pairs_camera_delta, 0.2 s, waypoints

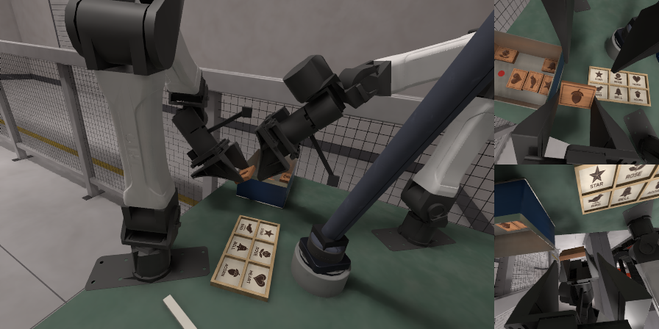R 43 12 508, -75 47 47, -28 42 -86, 69. L -10 19 541, 55 80 22, -28 43 -86, 54. Camera 358, 10 -90 -43

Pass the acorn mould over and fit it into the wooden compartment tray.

R: position x=-5 y=-5 z=+3 rotation rx=+0.0 ry=-0.1 rz=+0.1 | L: position x=-1 y=+2 z=-5 rotation rx=+0.1 ry=+0.4 rz=-1.1 grip=-3
